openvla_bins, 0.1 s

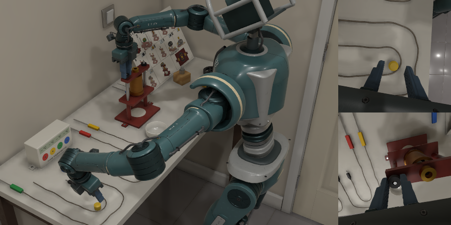R -172 -156 1852, 0 82 58, 52 -49 70, 23. L -246 275 1540, 23 63 75, 75 37 -54, 40. Base. Camera 2021, 0 -82 -57

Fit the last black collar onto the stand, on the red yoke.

128 129 128 128 128 128 30 128 128 128 128 128 128 92 128 128 128
